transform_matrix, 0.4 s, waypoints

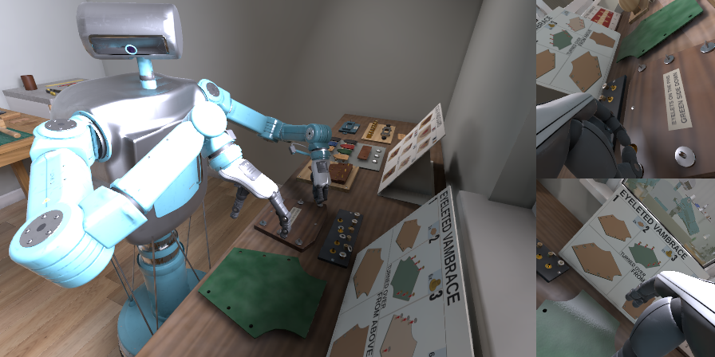R 500 -143 203, 1 0 -100, 100 0 1, 96, tips 15 -12 123, 21 106 124, 4 106 125. L 528 219 43, 1 0 -100, -55 83 0, 0, tips 18 -36 106, 19 -54 108, 7 -45 64. Base. Camera 719 -563 569, -37 79 -49, 90 44 1
right matrix: -0.005 1.000 0.005 0.500 1.000 0.005 -0.002 -0.143 -0.002 0.005 -1.000 0.203; gripper: 0.096; thumb: 0.015 -0.012 0.123; index: 0.021 0.106 0.124; middle: 0.004 0.106 0.125
left matrix: -0.832 -0.555 0.007 0.528 -0.555 0.832 0.005 0.219 -0.009 0.000 -1.000 0.043; gripper: 0.000; thumb: 0.018 -0.036 0.106; index: 0.019 -0.054 0.108; middle: 0.007 -0.045 0.064
base: 0.000 0.000 0.000

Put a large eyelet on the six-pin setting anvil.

right matrix: 0.004 1.000 0.006 0.499 1.000 -0.004 0.004 -0.143 0.004 0.006 -1.000 0.203
left matrix: -0.708 -0.706 -0.003 0.443 -0.706 0.708 0.001 0.210 0.001 0.002 -1.000 0.042; thumb: 0.018 -0.039 0.105; index: 0.019 -0.051 0.106
